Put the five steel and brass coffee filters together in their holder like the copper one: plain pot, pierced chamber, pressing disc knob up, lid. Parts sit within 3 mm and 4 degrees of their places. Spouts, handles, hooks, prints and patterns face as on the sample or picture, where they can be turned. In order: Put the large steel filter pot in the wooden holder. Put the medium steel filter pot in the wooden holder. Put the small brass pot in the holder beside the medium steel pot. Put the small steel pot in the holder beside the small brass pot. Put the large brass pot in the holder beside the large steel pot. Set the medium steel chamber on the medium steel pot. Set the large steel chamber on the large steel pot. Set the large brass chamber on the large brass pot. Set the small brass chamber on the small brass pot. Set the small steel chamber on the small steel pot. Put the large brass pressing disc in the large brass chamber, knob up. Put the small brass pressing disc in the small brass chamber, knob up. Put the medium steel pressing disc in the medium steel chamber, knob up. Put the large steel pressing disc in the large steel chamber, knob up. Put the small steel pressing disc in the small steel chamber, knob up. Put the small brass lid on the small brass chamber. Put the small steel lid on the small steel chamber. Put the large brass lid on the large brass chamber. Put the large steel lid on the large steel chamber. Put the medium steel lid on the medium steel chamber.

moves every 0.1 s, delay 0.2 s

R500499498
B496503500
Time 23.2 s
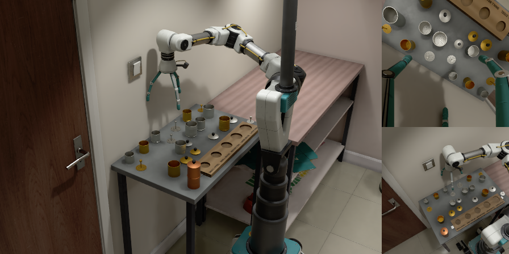C530 R477747746500600500450500413175t500404700i583548700m417548700e553688797

B486511500
B476518500
B474521500
B481515500
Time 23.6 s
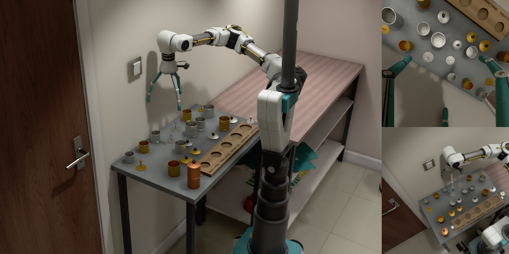C530 R480748742500600499450499413175t500404700i583548700m417548700e555688791

hold
R500501505
hold
hold
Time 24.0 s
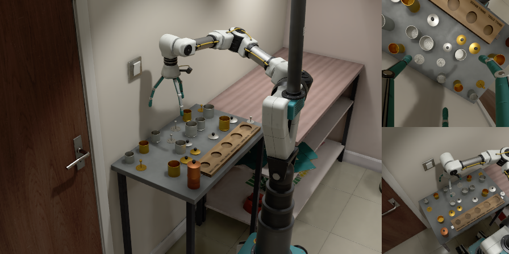C530 R481747733500600500450501413175t500404700i583548700m417548700e558688785

hold
hold
hold
hold
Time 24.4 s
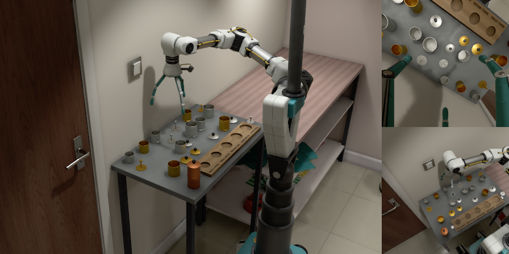C530 R483747736500600499450499413175t500404700i583548700m417548700e558688786

hold
hold
hold
R511498503500497500500t500505500i496498500m504498500
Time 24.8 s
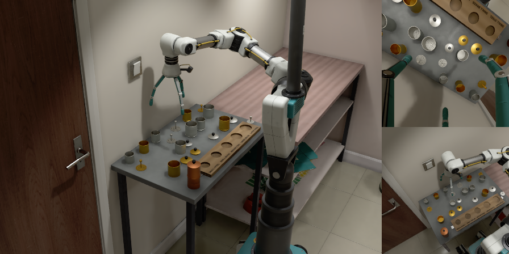C530 R482747735500600500450500413175t500404700i583548700m417548700e558688785

R523497508500494500500t500510500i491495500m509495500
R539496516500490500500t500512500i490494500m510494500
R550495521500488500500t500511500i491494500m509494500
R557495525500486500500t500511500i491495500m509495500
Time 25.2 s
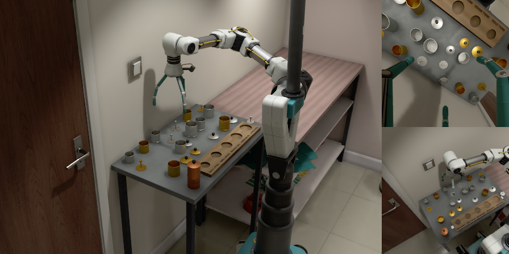C530 R488747738500600500455500411159t500414700i574543700m426543700e563689790

R561494526500485500500t500511500i490495500m510495500e555503530
R562494527500484500500t500511500i490495500m510495500
R563494526500483499500t500511500i490494500m510494500
R563494526501483499500t500511500i491494500m509494500
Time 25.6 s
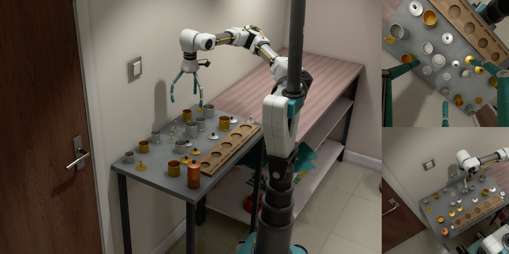C530 R507745747499600500470499404131t500428700i562536700m437536700e580690800

R563494526501484499500t500511500i490494500m510494500
R562494526501484499500t500511500i490494500m510494500
R562494526500484499500t500511500i490494500m510494500
R561494526500484499500t500511500i490494500m510494500e570509507
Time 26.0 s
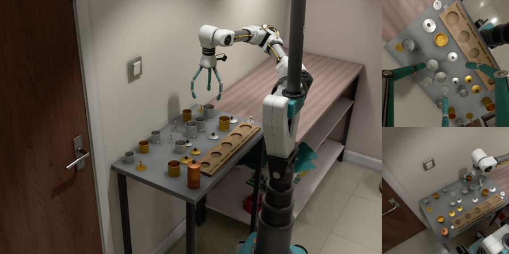C530 R528744756499600500489500401102t500443700i550529700m450529700e601693807

R558494525500485499500t500511500i490494500m510494500
R551495521500487499500t500510499i488493499m512493499
R541496516500490499500t500501500i499500500m501500500
R525497509500493499500t500505499i494497499m506497499
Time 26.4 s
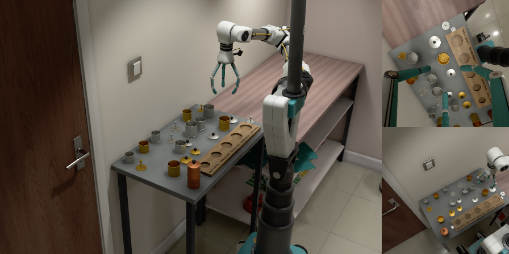C530 R547742765499600500507500400073t500457700i537521700m463521700e623696809

R512498504t500499500i502501500m498501500
hold
hold
hold
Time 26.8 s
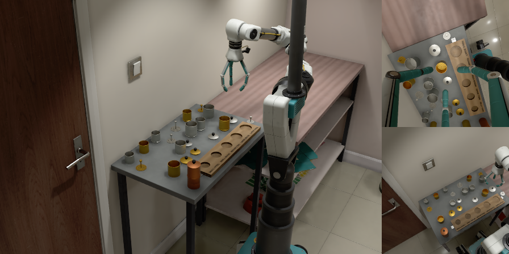C530 R553742768500600500513500401070t500458699i536520699m464521699e630698808

hold
hold
hold
R500498497
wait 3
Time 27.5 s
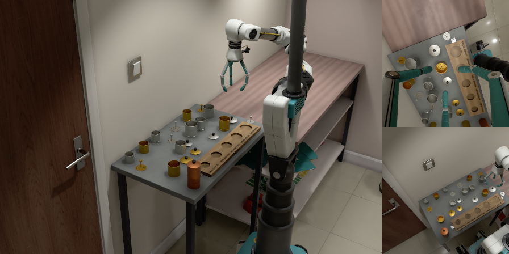C530 R553742768500600500513500401072t500457699i537521699m463521699e629698808

R501498498
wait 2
R495507505501501500500t500495500i505503500m495503500
R488516513t500492500i507505500m493505500
R479527524
R473535531500501500500t500496500
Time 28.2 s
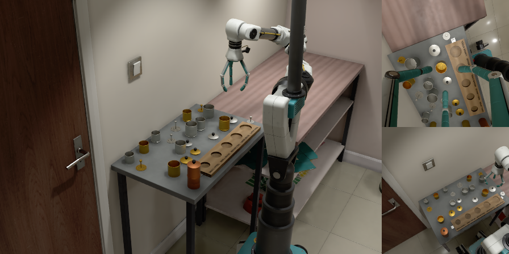C530 R553743768500600500512500401078t500455699i539522699m461522699e629698809

R470541536
R469544538501502501500i501500500m499500500
R468545539e493516502
R468545540501502501500
